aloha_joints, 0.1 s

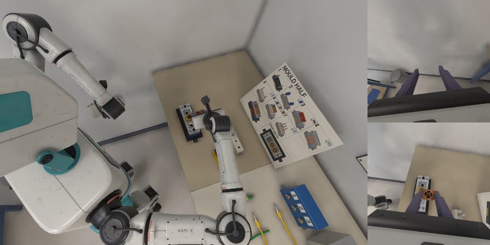R joints 99 53 -93 101 -76 57 -14, 546 -133 1036, 30 52 -80, 86 -51 0, 39. L joints 142 9 -123 128 -53 95 161, 274 227 1066, 1 73 -69, 96 -21 -20, 67. Torso joints 370. Base. Camera 204 -334 1780, 32 27 -91, 67 -75 1
[2.485, 0.155, -2.140, 2.237, -0.924, 1.661, 2.818, 0.52, 1.719, 0.922, -1.617, 1.755, -1.319, 0.993, -0.243, 0.31, 0.370, 0.000, 0.000, 0.000]

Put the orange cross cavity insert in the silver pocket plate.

[2.485, 0.155, -2.140, 2.238, -0.923, 1.660, 2.819, 0.52, 1.720, 0.927, -1.617, 1.765, -1.323, 0.990, -0.237, 0.21, 0.371, 0.000, 0.000, 0.000]
